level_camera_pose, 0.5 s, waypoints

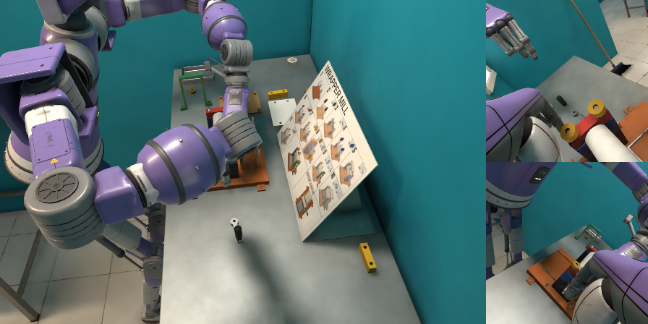R -95 646 602, 0 100 0, -35 0 94, 26, tips 15 19 124, 15 75 125, 7 43 74, -10 40 66. L -77 721 812, 0 100 0, 7 0 100, 40, tips 15 -10 125, 12 -85 125, 7 -43 74, -10 -40 66. Base. Camera 878, -5 71 70, 100 7 0
R476661400500600500465500594026t500500500i500500500m500500500r500500500 L481680453500600500507500600040t500500500i500500500m500500500r500500500 B500500500

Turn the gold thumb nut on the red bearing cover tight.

Ri500499500r500501499 L478680460500600500508500600040t501501500i502500501r499500499
